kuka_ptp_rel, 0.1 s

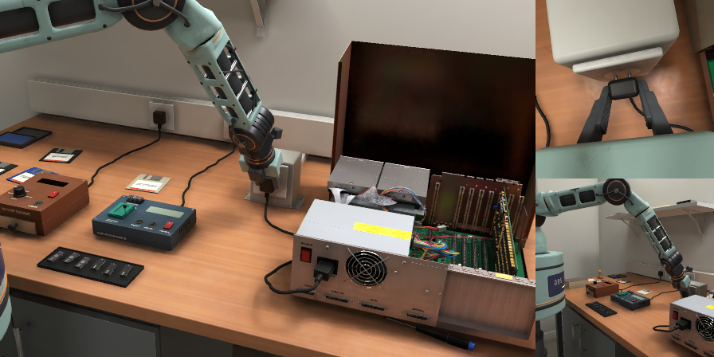R joints 0 73 13 74 57 13 82, 756 183 70, 41 40 -82, 71 -71 0, 35. Torso joints 296. Camera 183 -870 646, 43 80 -42, 89 -46 4

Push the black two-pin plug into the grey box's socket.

PTP_REL {A1 1.03, A2 0.33, A3 1.50, A4 0.10, A5 0.14, A6 -0.60, A7 -1.29}
GRIP(0.2)
